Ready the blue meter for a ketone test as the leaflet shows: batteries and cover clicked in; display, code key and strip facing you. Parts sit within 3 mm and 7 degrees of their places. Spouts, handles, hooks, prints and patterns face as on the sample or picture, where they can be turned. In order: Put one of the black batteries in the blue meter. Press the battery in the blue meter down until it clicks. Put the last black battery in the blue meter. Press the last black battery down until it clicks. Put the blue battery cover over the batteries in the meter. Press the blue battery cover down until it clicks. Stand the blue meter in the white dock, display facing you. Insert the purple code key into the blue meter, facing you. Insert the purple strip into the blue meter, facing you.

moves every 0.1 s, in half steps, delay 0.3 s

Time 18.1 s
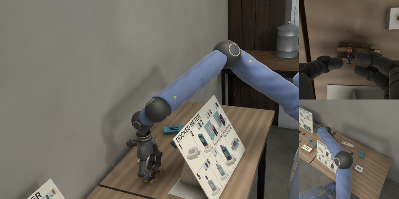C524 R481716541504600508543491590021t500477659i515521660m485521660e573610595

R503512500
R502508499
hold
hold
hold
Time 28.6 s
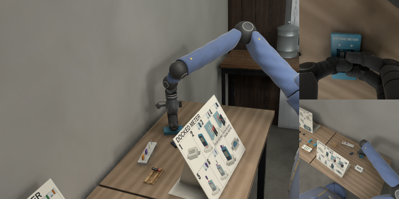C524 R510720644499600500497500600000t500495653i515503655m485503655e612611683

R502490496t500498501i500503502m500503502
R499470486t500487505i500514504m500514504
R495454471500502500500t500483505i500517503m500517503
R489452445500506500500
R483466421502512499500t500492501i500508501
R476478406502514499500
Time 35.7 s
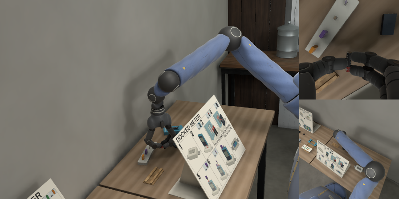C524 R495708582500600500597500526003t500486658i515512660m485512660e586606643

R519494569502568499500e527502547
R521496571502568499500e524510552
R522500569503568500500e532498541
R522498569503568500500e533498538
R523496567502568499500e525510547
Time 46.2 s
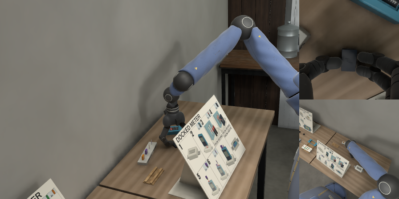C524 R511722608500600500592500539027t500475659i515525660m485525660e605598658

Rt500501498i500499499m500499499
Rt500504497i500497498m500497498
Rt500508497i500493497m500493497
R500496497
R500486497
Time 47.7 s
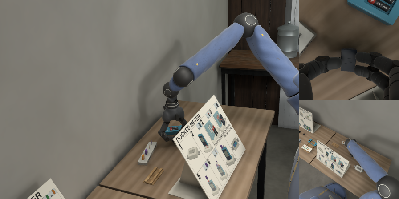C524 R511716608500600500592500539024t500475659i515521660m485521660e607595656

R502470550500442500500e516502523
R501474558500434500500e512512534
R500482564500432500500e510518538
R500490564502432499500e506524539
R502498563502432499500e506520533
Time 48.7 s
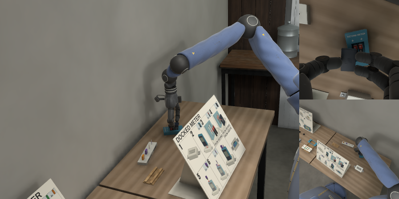C524 R510708636500600500516500599024t500475659i515521660m485521660e614600672

hold
hold
hold
R500508497
R499520496e483526521
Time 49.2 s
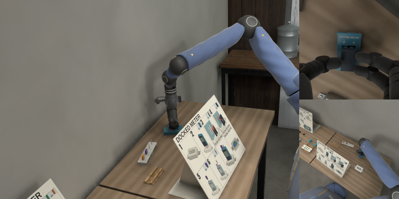C524 R510712642500600500496500600024t500475659i515521660m485521660e615602675

R499524496e481534528
R500518497e484530525
R503508498
hold
hold
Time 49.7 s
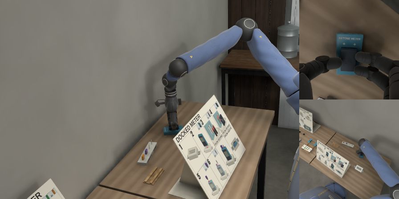C524 R510716642500600501496499600024t500475659i515521660m485521660e613605678

hold
Rt500507496i500496498m500496498
Rt500502499i500498500m500499500
Rt500499500i500501500m500501500
Rt500497500i500502500m500502500
Rt500496500i500504500m500504500
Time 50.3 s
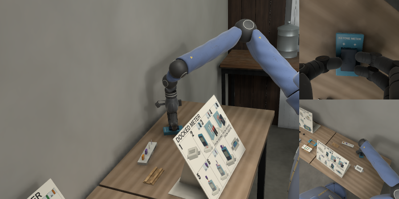C524 R510717642500600501496499600024t500475659i515521660m485521660e613607679

Rt500498500i500504500
hold
Rt500501500
hold
R500494497
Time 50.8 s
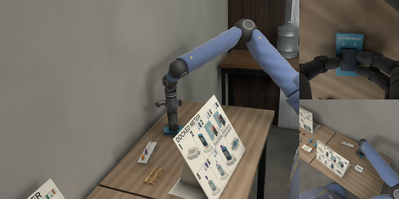C524 R510717642500600501496499600030t500472659i515524660m485524660e613607679

R500492497
R500490497
R500488497
hold
hold
R502498499
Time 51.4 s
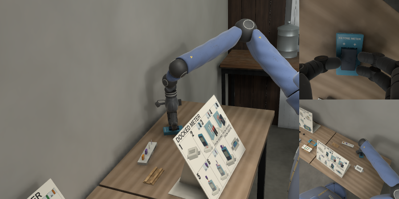C524 R510716642500600501496499600030t500473659i515526660m485525661e613606679

hold
Rt500505500i500495500m500495500
Rt500506500
Ri500495500m500494500
Rt500503500i500495500m500494500
Rt500502500i500495500m500494500
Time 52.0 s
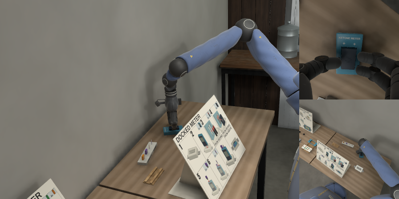C524 R510715642500600501496499600026t500475659i515524660m485524661e613606679

Rt500502500i500495500m500494500
Rt500503500i500495500m500494500
Rt500504500i500495500m500494500
Rt500504500i500495500m500494500
Rt500505500i500495500m500494500
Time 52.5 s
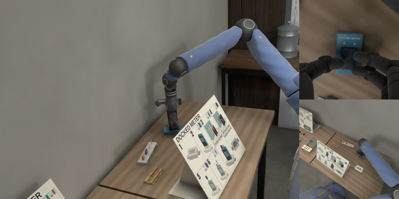C524 R510715642500600501496499600014t500480659i515517660m485515661e613606679

Rt500505500i500495500
Rt500505499i500495499
R500498497t500505499m500499499
R502506496499500498500t500505500i500498500
R502514496t500501499i500499500m500498499
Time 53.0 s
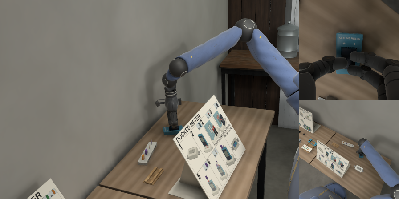C524 R510715642500600501496499600000t500486659i515510660m485507661e613606679

R500520497t500505496i500494497m500494497
R500522497t500510492i500490494m500490494
R502528496t500514491i500487493m500488493
R502532496i500490495m500490495
R502532496t500511495i500491497m500491497
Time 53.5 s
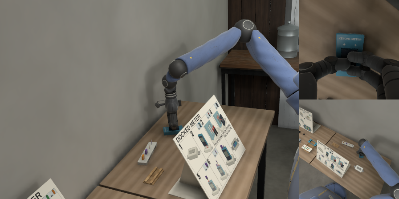C524 R510718641500600500496500600000t500491657i515505658m485504658e612607679

Rt500510496
hold
hold
R503506497
R500482497
R489464496
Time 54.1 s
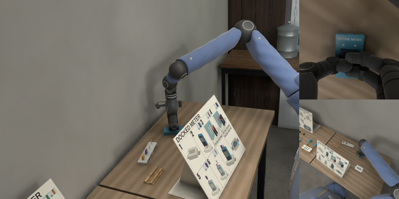C524 R510719641500600500497500600000t500494653i515502654m485502655e611609680

R476450496t500508495i500494497m500494497
R465456495t500505497i500496498m500496498
R462470494
R475486497t500506497
Rt500506496
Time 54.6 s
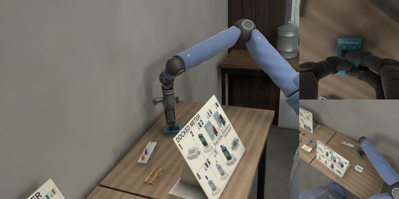C524 R507712641500600500496500600000t500494656i515503657m485503658e611606677

hold
Rt500504498i500497499m500497499
Rt500502499i500499500m500499500
Rt500495505i500508507m500508507
R500498497t500469521i500534521m500534521
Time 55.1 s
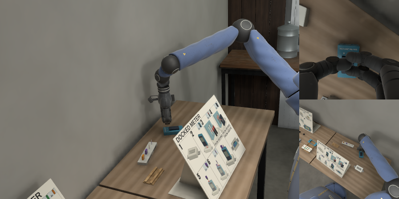C524 R502709641501600500496500600000t500494656i515503658m485503658e608605673

Rt500443525i500560523m500560523
Rt500428516i500573514m500570515
Rt500443501i500557501m500554502
Rt500468495i500534495m500534495
Rt500485495i500515496m500517495
Rt500494498i500506498m500508497
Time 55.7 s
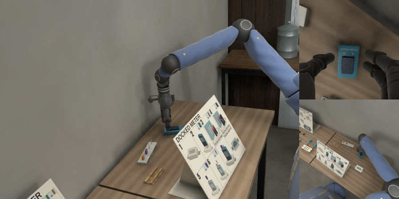C524 R502709641501600500496500600090t500443682i515556683m485556683e608605673

hold
Rt500500499i500499500m500500499
R500500497t500510500i500491500m500491500
R502504496t500512500i500488500m500488500
R502508496t500512500i500489500m500488500
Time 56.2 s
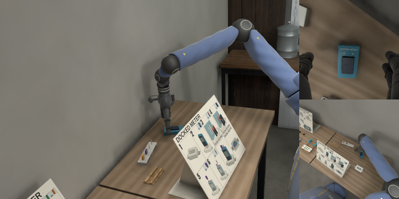C524 R502709641501600500496500600152t500408677i515591678m485590678e608605673

R502508496500500503500t500509500i500490500m500489500
R502510496t500507500i500489500m500489500
R502510496t500505500i500490500m500489500
R499508496t500505500i500490500m500489500
R499508496t500506500i500490500m500489500
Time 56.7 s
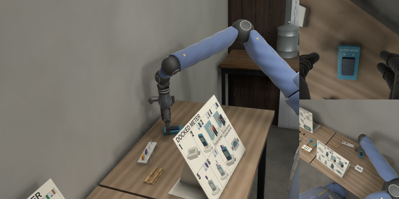C524 R502711641500600500496500600131t500423677i515577679m485576678e608606674

R500508497t500507500i500490500m500489500
R502508499500502500500t500508500i500489500m500489500
R503508498t500509500i500489500m500488500
R502508496t500509500i500489500m500490500e496504498
R500506497t500509500i500491500m500495500e496504498
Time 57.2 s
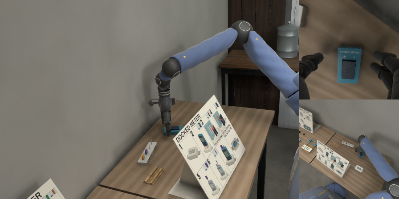C524 R502714641499600500496500600106t500432677i515561679m485559678e607608675

R500506497t500509500i500495500m500496500
R502508499t500509500i500497500m500498500
R502510499t500503500m500499500
R502506499t500505499i500493499m500493499
Ri500499500m500499500
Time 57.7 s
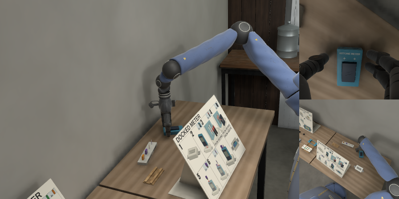C524 R502717640500600500497500600080t500445677i515547679m485547678e606608675

Rt500506499i500496499m500496499
Rt500502500i500502500m500503500
Ri500499500m500499500
Rt500508500i500491500m500491500
Rt500512500i500490500m500489500
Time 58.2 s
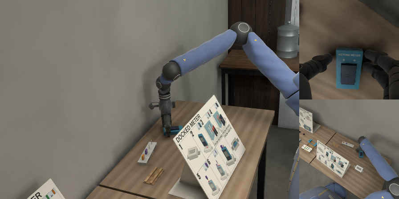C524 R502719641499600500497500600067t500453676i515543678m485543678e606609676

Ri500495500m500495500
Rt500500501
Rt500508498i500493498m500493498
Rt500517495i500484496m500484496
Rt500525492i500480495m500480495
hold
Rt500524493i500480495m500480495
hold
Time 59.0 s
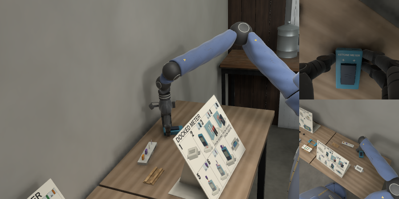C524 R502719641499600500497500600053t500461676i515536678m485537677e606609676

R502484496501498502500
R501466494501498504500
R501458494499496521500e547484524
R501462494497492541500e587494567
R505468493495490555500e607516599
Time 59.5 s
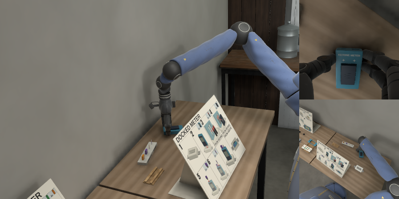C524 R502717640499600500496500600052t500462676i515536678m485536677e606609676

R501472489493488562500e610540609
R496474485493486565500e607558611
R495474484490486567500e602574611
R495476481487486567500e593592610
R494478479485486568500e581612604
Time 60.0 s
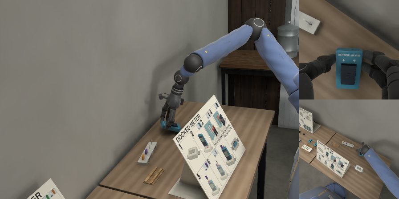C524 R501709639458591495488500599052t500462676i515536678m485536677e628609692

R490482478484486567500e566626598
R490488478483488562500e550634588
R490492478484488557500e533638576
R491496479484488551500e520636563
R491496482485490545500e509624549
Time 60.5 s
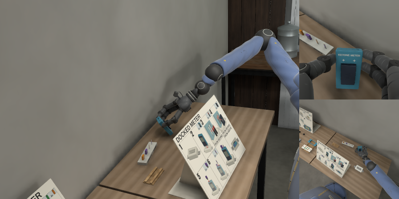C524 R497702633416551479476500597052t500462676i515536678m485536677e649632717

R490500485487492541500e497612538
R493502488490494529500e492578522
R497502493494496518500e493544511
R497502487494496512500e487508500
R495504481494496512500e464454478
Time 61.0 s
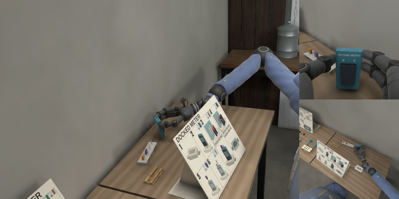C524 R494701629406512469468500595052t500462676i515536678m485536677e652660731

R494504487496498511500e456406458
R497498500499500508500e466408458
Re487452477
R502496503
hold
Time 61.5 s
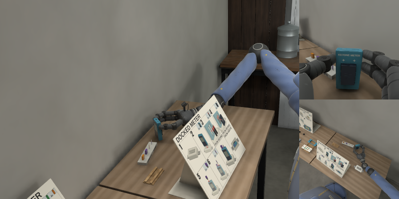C524 R493702626406501466466501594052t500462676i515536678m485536677e645654727

hold
R501506492498500501500e482482487
R501514492e469464474
R502514493e475478482
R503510498499502498500e492498496
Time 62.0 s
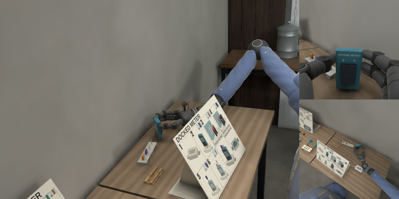C524 R493702628406499466466501594052t500462676i515536678m485536677e643647724

R503506498
hold
hold
Rt500512497i500490498m500490498
Rt500501500i500499500m500499500
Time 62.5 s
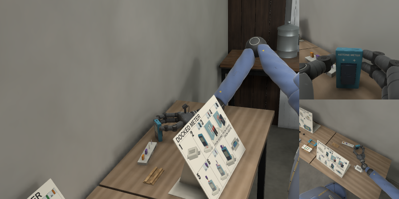C524 R493704627406499467466502594052t500462676i515536678m485537677e639642720

Rt500498500i500501500m500501500
Rt500497500i500503500m500503500
Rt500497500i500503500m500503500
Rt500492500i500508500m500508500
Ri500508500
hold
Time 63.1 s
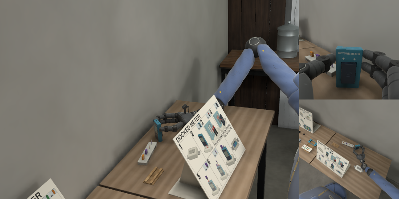C524 R493705627406499467467502594057t500459676i515538678m485539678e638642720

hold
hold
R499496498505498493500e515494503
R498492497511498478500e538472500
R499488496514500466500e549452491
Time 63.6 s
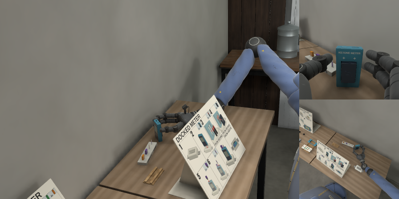C524 R493705627406499467467502594072t500452676i515547678m485546678e638642720

R499486496516500459500e542438479
R498486497518500455500e525426464
R498484497521500450500
R495484497524500440500e483386414
R492484496526502433500e457412417
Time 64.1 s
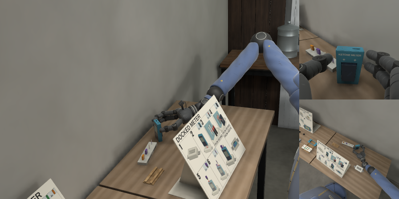C524 R493704626408521466466501594072t500452676i515547678m485546678e646634718

R490486497527502428500e426446426
R490488498527502428500e399466425
R489488493526500430500e377474414
R491488489524500437500e371482406
R493492488520500445500e383482399
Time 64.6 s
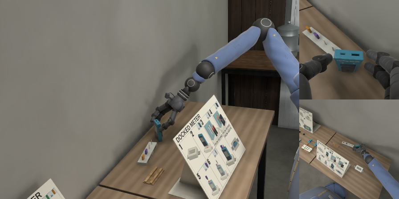C524 R492703626434571476466500594072t500452676i515547678m485546678e639612700

R494496489518500452500
R494496492517498458500
R492496493516498462500
R494498492512500473500
R496500495507500487500
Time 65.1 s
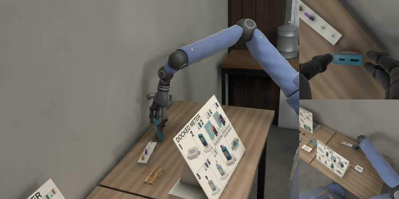C524 R491701626480598492467501594072t500452676i515547678m485546678e611605675

hold
hold
hold
hold
hold
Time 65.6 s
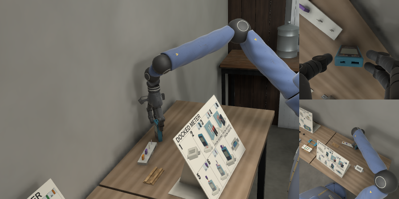C524 R490701626500600500467500594072t500452676i515547678m485546678e599601656

R499500496
hold
hold
hold
R500498497t500508500i500492500m500493500
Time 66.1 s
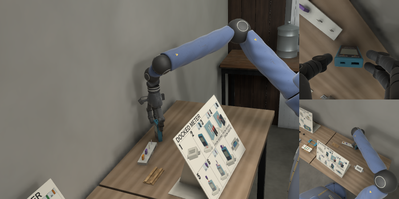C524 R490701625500600500466500594072t500452676i515547678m485546678e598601655

R499500496t500512500i500488500m500488500
Rt500512500i500488500
Rt500512500i500488500m500488500
Rt500503500i500499500m500498500
Rt500512497i500493498m500491498
Rt500521493i500486496m500485496
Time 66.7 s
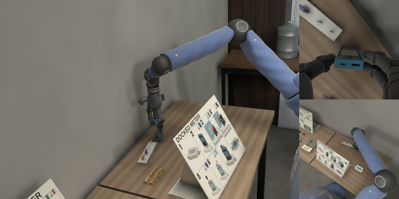C524 R490702625500600500466500594054t500461676i515538678m485538678e598601655

Rt500523492i500483495m500482495
Rt500525492i500481495m500479494
Rt500524493m500479495
hold
R503494498
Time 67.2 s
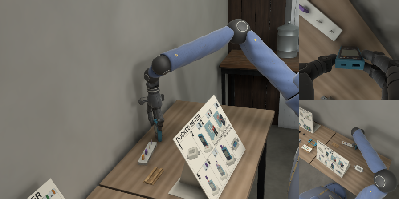C524 R490702625500600500466500594050t500464676i515536678m485537678e598601655

R510476500
R520458502500506500500
R530458502500530500500
R538470503500554500500
R539480504502568499500e519504531
R539484504502572499500e525492516
R540484502502574499500e527492517
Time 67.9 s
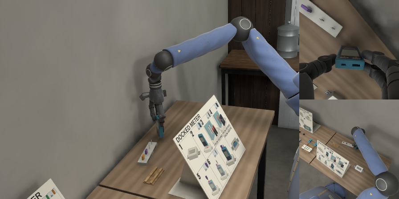C524 R493696626500600500475500597050t500464676i515536678m485537678e602599656

R542484502500574500500e529490517
R542486505500574500500e531490519
R542488505500574500500e527494522
R541490503500574500500e530490515
R541490503502574499500e529494517
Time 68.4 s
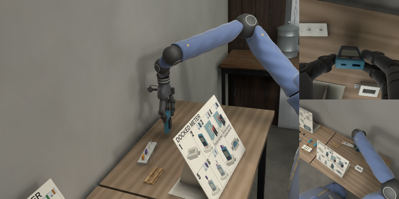C524 R504692627499600500540500592050t500464676i515536678m485537678e610597663

R542488502502574499500e524502524
R542492505500574500500e531494519
R543494506500574500500e532494518
R544492503500574500500e529502523
R541494503499574498500e531496516
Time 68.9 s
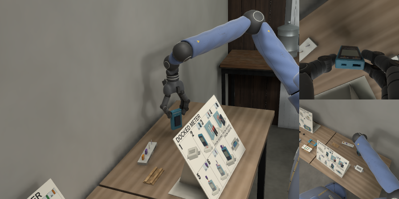C524 R515689629499600500589500545050t500464676i515536678m485537678e620595669

R542494505500574497500e530494515
R544494503502572499500e526506526
R541496503502572499500e525512531
R542496505500574500500e534498517
R541496503500574500500e534494514
